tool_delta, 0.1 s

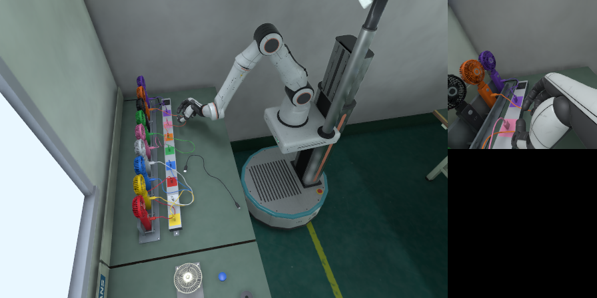R -273 1046 1110, -78 62 -6, -8 0 100, 9, tips 24 45 155, 25 89 157, 9 61 105, -14 57 94, -31 55 84. Base. Camera 1137, -1 77 64, 100 1 0

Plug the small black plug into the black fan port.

R504493493501501499498t500502500i500497500m500500500r500500500l501500500 B500500500
